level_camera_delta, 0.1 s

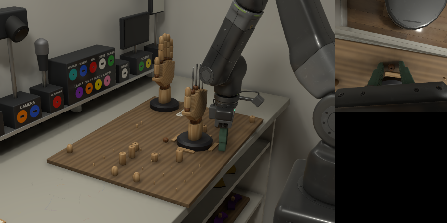R 172 560 1147, 0 100 0, -22 0 -97, 34. Base. Camera 585, 1 38 93, 100 -3 0

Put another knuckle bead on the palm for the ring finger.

R500499500500500500466 B500500500
